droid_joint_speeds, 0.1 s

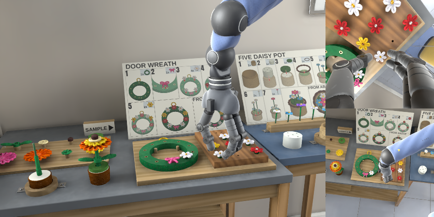R joints 118 8 -111 121 -61 16 3, 545 114 67, -1 0 -100, -95 -31 1, 38, tips 0 -31 177, 15 29 178, -15 30 178. Torso joints 493. Camera -99 582 442, 87 -40 -30, -43 -90 -5

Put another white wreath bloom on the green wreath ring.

[-0.03, 0.00, -0.02, 0.00, 0.01, -0.03, 0.00, 0.75, 0.000, 0.000, 0.000, 0.000, 0.000, 0.000, 0.000, 0.000, 0.000, 0.000]
